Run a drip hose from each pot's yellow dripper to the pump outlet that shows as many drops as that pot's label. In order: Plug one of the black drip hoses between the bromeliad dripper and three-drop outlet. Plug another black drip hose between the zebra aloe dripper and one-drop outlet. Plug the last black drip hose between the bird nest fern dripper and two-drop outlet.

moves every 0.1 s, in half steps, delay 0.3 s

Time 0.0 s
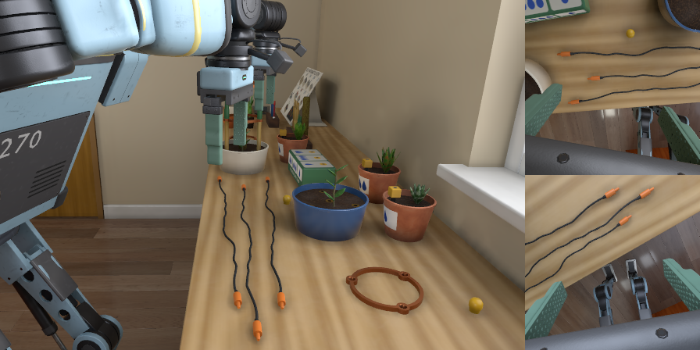C518 R485542405500600500476500403110e441499343 L500541515499600500476500403110e443483565

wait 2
L500498500
L499496503
L498496504
L494494506499498498500
L493492508497498499500e486498508
L493490508497500499500e485494506
L492488509497500499500e483496507
L490488511497498499500e483500510
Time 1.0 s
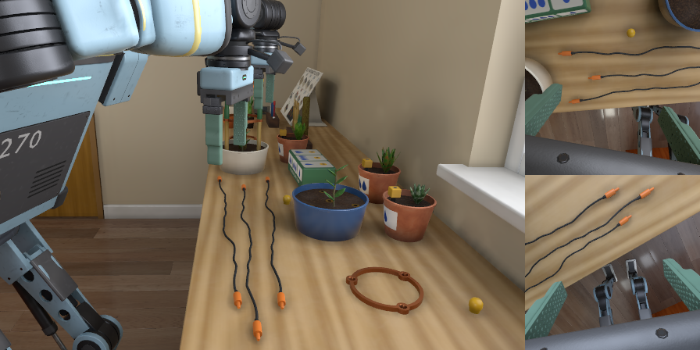C518 R485542405500600500476500403110e441499343 L500540515500600500476500403110e442484566

L488486512496498498500e481500511
L488486512496500498500e479500512
L485486511495500499500e478502513
L484486512495498499500e476504514
L484484512495498499500e474506515
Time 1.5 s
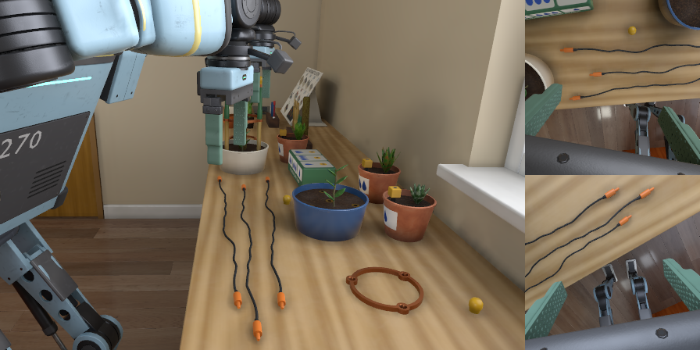C518 R485542405500600500476500403110e441499343 L497537518501600497477497403110e437483569

L481484511495500499500e474506515
L480484509492502498500e474508515
L481484507492502498500e473512518
L481488507492502498500e475516517
L478488506490502499500e474516515
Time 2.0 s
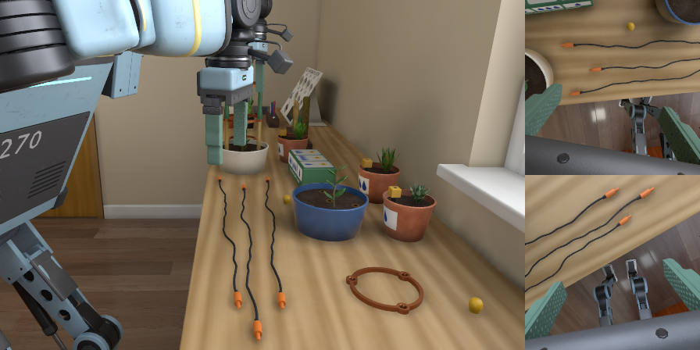C518 R485542405500600500476500403110e441499343 L493533521503600491478492403110e431485573

L476486502489502497500e474520515
L477486500489504497500e477522516
L477488497489506497500e480522514
L476490495487506498500e480524514
L476490491487508498500e484526512
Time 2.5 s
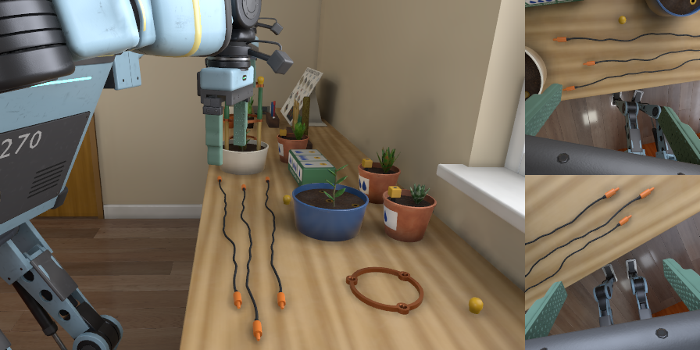C518 R485542405500600500476500403110e441499343 L487529522505598482476484404110e423489577

L477490488489510497500e488528512
L476490486489512497500e490530511
L477490484488512495500e492530509
L475490480486514496500e495530507
L475488477488514495500e497528506
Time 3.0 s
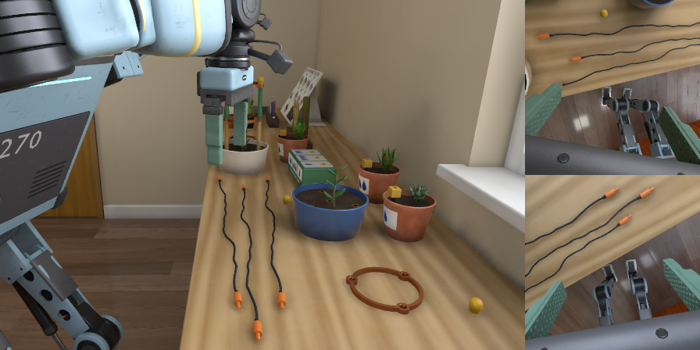C518 R485542405500600500476500403110e441499343 L481526521506595471469474409110e419496581

L477490476489516497500e506528503
L476488475491518496500e511530503
L475488473490518494500e512526500
L475486473492520493500e513524499
L475486473493520495500e518522499
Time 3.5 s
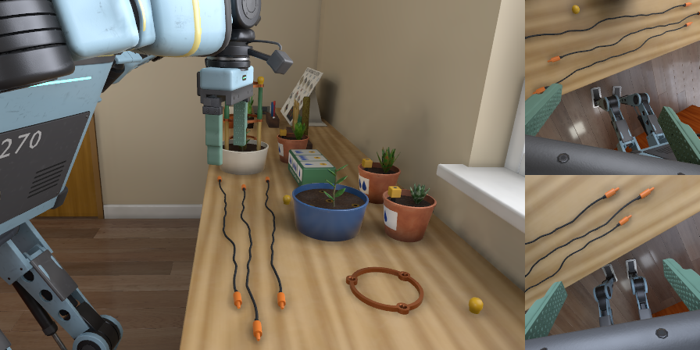C518 R485542405500600500476500403110e441499343 L474523515505591459456466417110e418504583

L474486471494520494500e520520498
L474486471496522493500e521514497
L475488473496522493500e522512494
L475486473498522492500e522510494
L473488474498522492500e524508493
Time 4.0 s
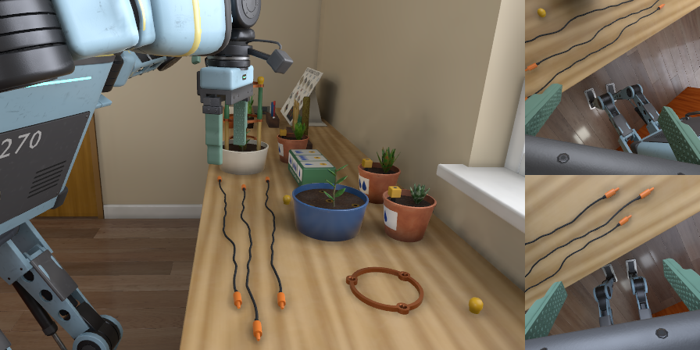C518 R485542405500600500476500403110e441499343 L467519508502588452440463429110e422510583

L473488477500522493500e524506490
L474488478502520492500
L474488478502520492500
L475490480502520492500
L475490485505518493500
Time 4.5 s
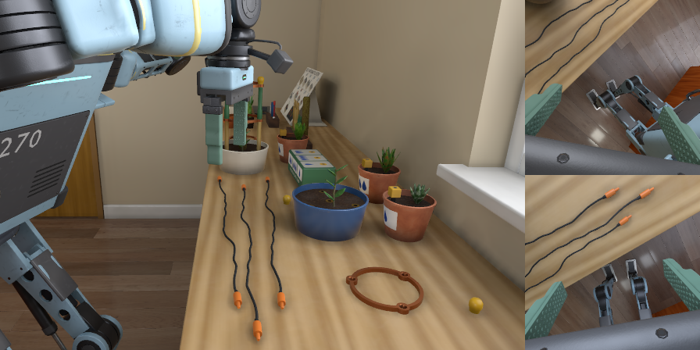C518 R485542405500600500476499403110e441499343 L460516501498587451424467444110e428513581

L475490485505518493500
L476492486505518493500
L477494488507516492500
L478496490507514492500
L481496490508514493500
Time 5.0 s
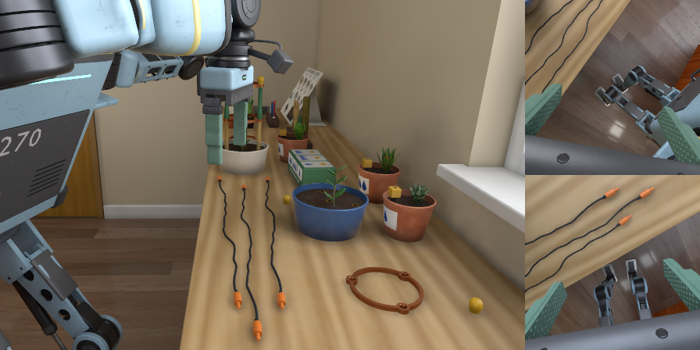C518 R485542406500600500476500403110e441499343 L453513496497589454413475458110e439516576

L483496494508512493500
L483496494508512493500
L484498496506510494500
L485498497506510494500
L487498498506508494500
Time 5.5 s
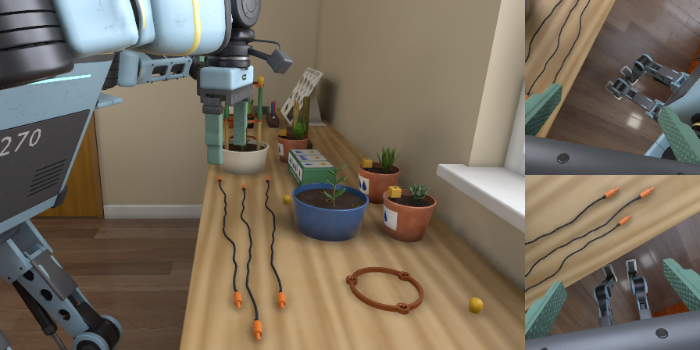C518 R485542405500600500476500403110e441499343 L448511493498592460406485469110e449515570

L489498497507506496500
L490498499505506497500
Re502500499 L490498499504506495500e404426558
L493500500504504495500e368404575
L492500502501502497500
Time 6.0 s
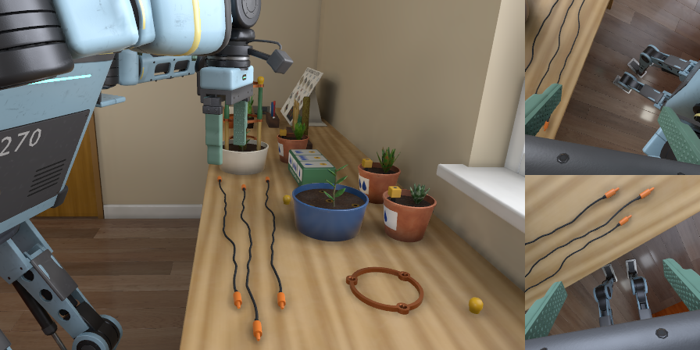C518 R485542406500600500476500403110e441499343 L444511492500594466403492476110e454512566

L493498504497502499500
L498496504496502498500
L498498501
hold
L500500500
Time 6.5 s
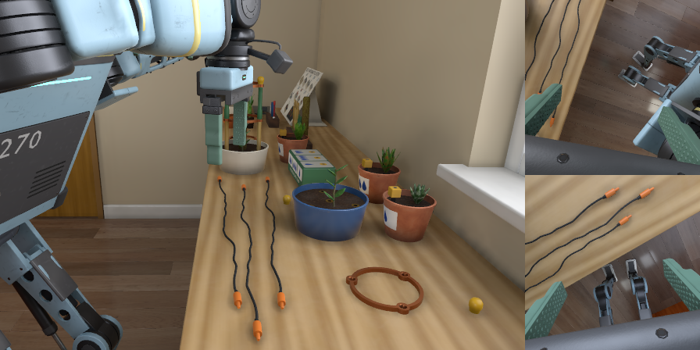C518 R485542405500600500476500403110e441499343 L442510492501596471402495480110e441500573

hold
hold
hold
R498500501
R496502505504504502500
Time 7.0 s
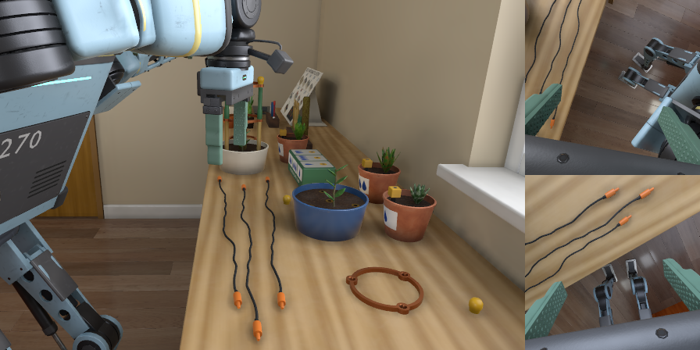C518 R485542405500600500476500403110e441499343 L442510492502595470402496480110e438499574

R492504507509508504500e495498491
R488506512512512505500e490490487
R481508516516518507500e487490482
R477508520520522511500e489498481
R475506524524528514500e485492479
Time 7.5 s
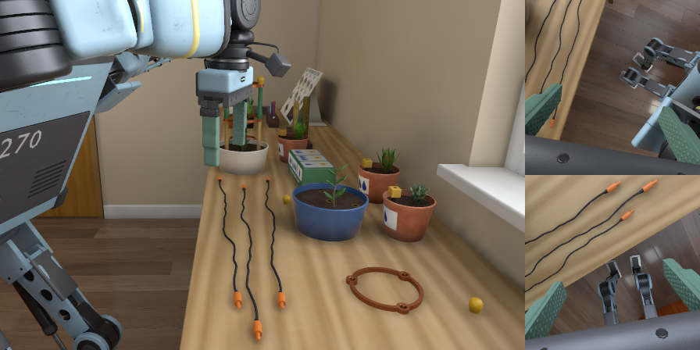C518 R484543407498600504472503404110e441499342 L442510492502595470402496480110e438499574

R469506527526534517500e483494475
R464502530531540521500e477492469
R465494532534546526500e474488467
R466490534535552533500e473494465
R470482536537558539500e470492464
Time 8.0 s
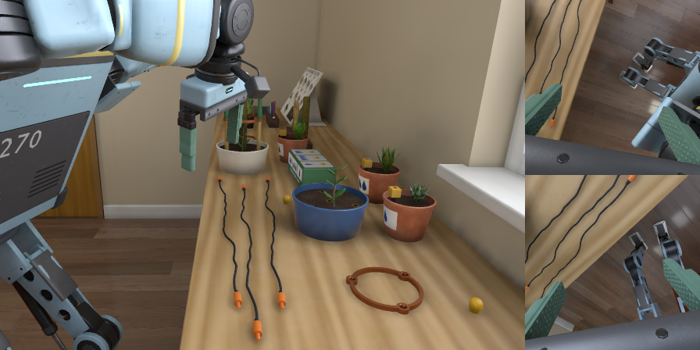C518 R477545413490596526447517417110e437497337 L442510492502595470402496480110e438499574

R475480533538564545500e467492464
R484470528541568550500e462494459
R495466519539574556500e460496459
R507462512541578562500e459496461
R520462502542580568500e457496462
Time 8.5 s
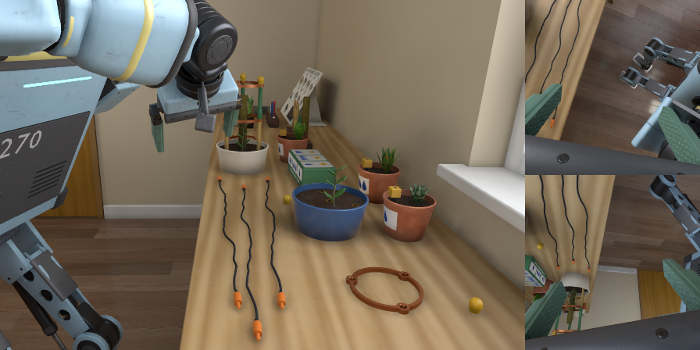C518 R469540422485575564407512464110e429494328 L442510492502595470402496480110e438499574

R532466488542582573500e455498462
R543474470542584575500e452502461
R550486455543586577500e450504462
R553498439544586579500e450502466
R549514425545584580500
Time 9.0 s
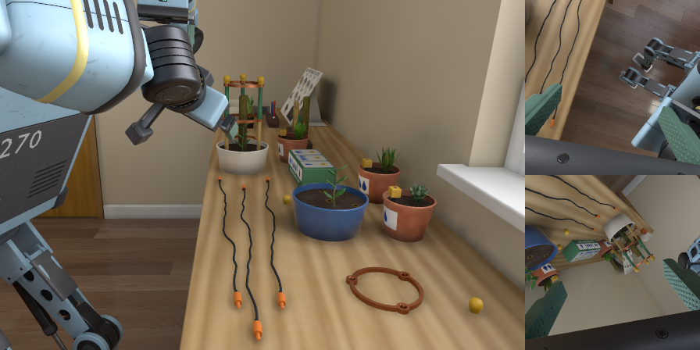C518 R474531422509542590418452530110e418493317 L441510492502595470402496480110e438499574

R543530415544582579500
R532544407543582577500
R518556404541580574500
R503566406539576570500
R489572409534572566500
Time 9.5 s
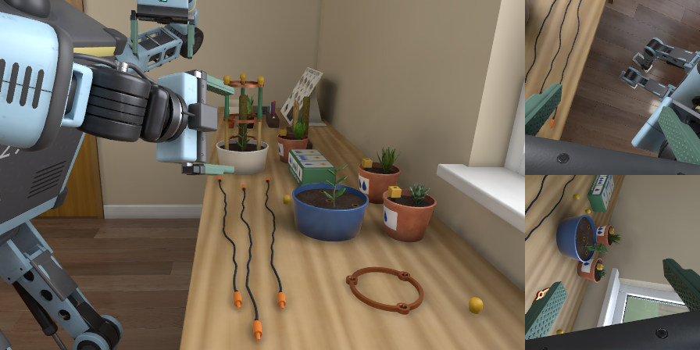C518 R487535403555531578507406533110e405495309 L441510492502595470402496480110e438499574

R476576415532566562500
R464574426529562557500
R457570437525556550500e471510489
R453562447519550544500
R451554457516542539500
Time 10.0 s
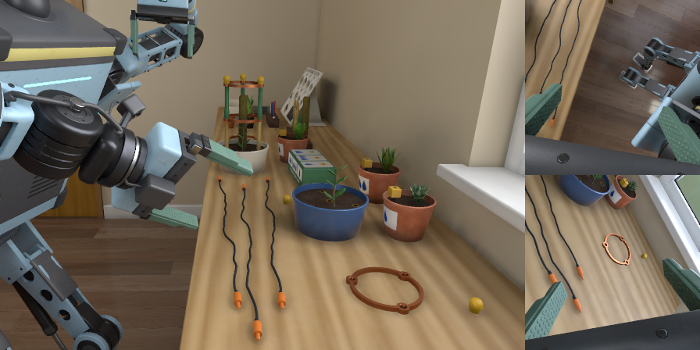C518 R484553378573552545566430475110e393497303 L441510492502595470402496480110e438499574

R453546467513536534500
R462538474511528526500e487502498
R469528483508520521500e493498500
R481516490505514513500
R491508496
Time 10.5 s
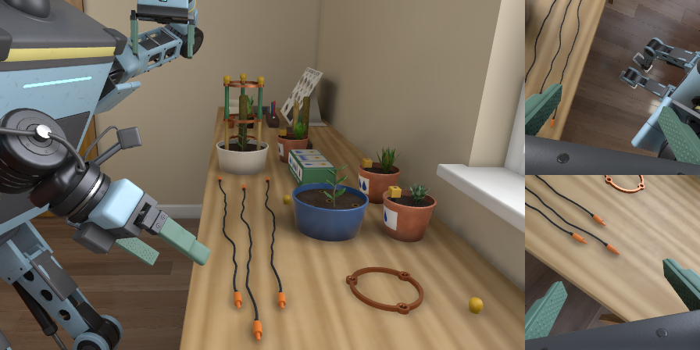C518 R471568366564572526568463436110e385500300 L441510492502595470402496480110e438499574

R497502499499502503500
hold
hold
hold
R503500498497498502460 L511508498504502500460
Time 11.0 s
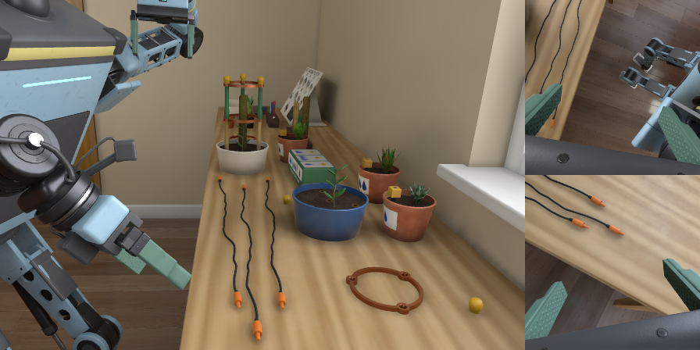C518 R468571364560577523564471429110e384501300 L441510492502595470402496480110e438499574

R506502499492498507460e520492507 L525520499509504499460
R511504498486496513460e535486512 L546536499514504501460
R515508498481496518466e550480517 L562550499521506500500
R518508499477494520500e561480525 L573560499524508498500
R520508498475494521500e562480527 L578562499527510498500
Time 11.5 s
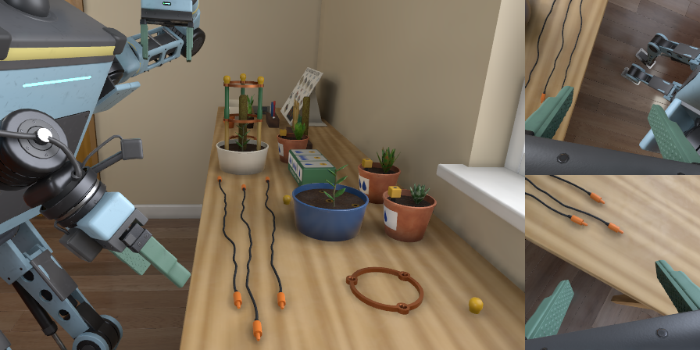C518 R468572364557580520566470431087e386499301 L445513492501597474402497482078e440499573

R520504498474494522500e564484530 L580562498529510497500
R517506497475494524500e562492531 L580562498529510497500
R517504497475494521500e557496530 L575560498526508497500
R514504496479494519500e552504530 L569554499523508496500
R511504498483496515500e537506520 L553540499517506497500
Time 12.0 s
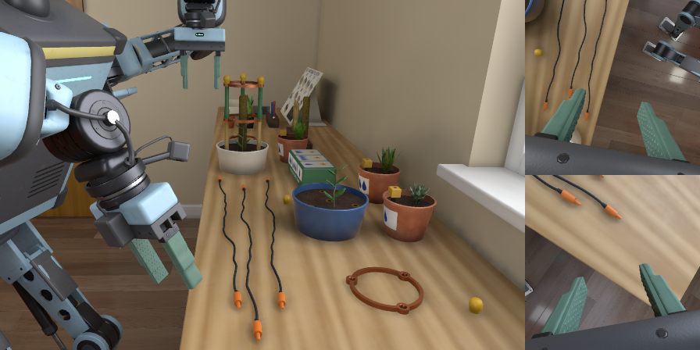C518 R473573363539592503576470442060e401494307 L465530491501600498400501491060e451500566

R506502499489498509500e524506514 L532524500511504498500
L516510500
R500500500 L504502500502500499500
hold
hold
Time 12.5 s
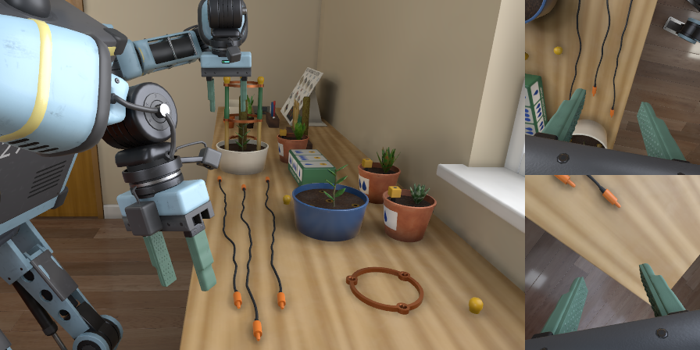C518 R476574363526596490582473449060e413495313 L479540491502599513400503496060e461502558

B500500501
B499499510
B497497526
B495494543
B494493556
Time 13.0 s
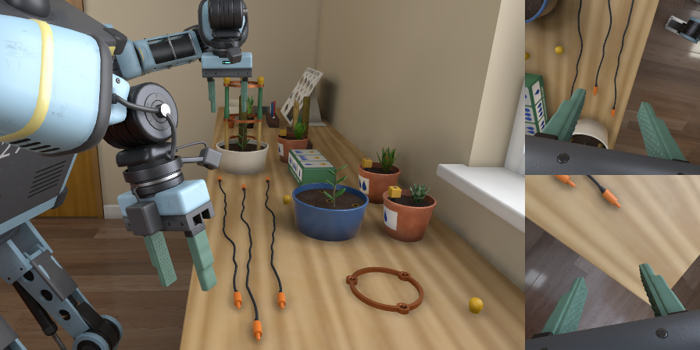C518 R477574363526596490582473450060e414495313 L479540492503599514400503496060e461502557

B494492562
B494492561
B494493553
B496495541
B498498524
